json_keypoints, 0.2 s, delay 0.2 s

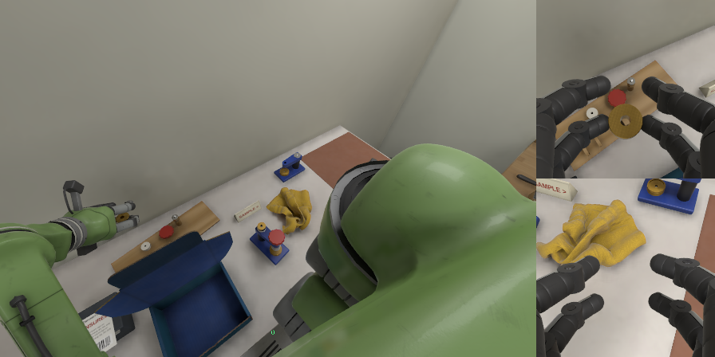R 260 -556 1059, 67 21 -71, 29 -96 0, 40, tips 18 -28 146, 18 28 147, -18 28 147, -18 -28 147. L 527 59 1204, 60 -37 -71, -53 -85 0, 24, tips 18 20 147, 18 -20 146, -18 -20 146, -18 21 147. Base. Head -40 50. Camera 91 -49 1659, 49 -41 -77, -64 -77 0
{"right": {"points": [179.5, -580.6, 1144.3, 251.5, -527.2, 1059.1, 269.0, -584.4, 1059.1], "thumb": [18.4, -28.0, 146.4], "index": [18.4, 27.8, 146.5], "middle": [-18.4, 27.8, 146.5], "ring": [-18.4, -27.7, 146.5]}, "left": {"points": [455.5, 103.3, 1289.3, 515.5, 40.2, 1203.8, 538.8, 77.9, 1203.8], "thumb": [18.5, 20.2, 146.8], "index": [18.4, -20.0, 146.4], "middle": [-18.4, -20.4, 146.2], "ring": [-18.4, 20.9, 146.8]}, "base": [0.0, 0.0, 0.000], "head": [-0.690, 0.879]}

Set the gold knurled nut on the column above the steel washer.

{"right": {"points": [179.5, -581.8, 1143.7, 251.5, -528.3, 1058.5, 269.1, -585.6, 1058.4], "thumb": [18.4, -28.2, 147.1], "index": [18.4, 28.0, 146.0], "middle": [-18.4, 28.0, 146.0], "ring": [-18.4, -28.1, 145.9]}, "left": {"points": [455.5, 101.8, 1289.6, 515.3, 38.6, 1204.0, 538.9, 76.7, 1204.0], "thumb": [18.5, 19.8, 146.6], "index": [18.4, -20.4, 146.4], "middle": [-18.4, -10.6, 142.8], "ring": [-18.4, 9.9, 143.7]}, "base": [0.2, -12.1, -0.004]}
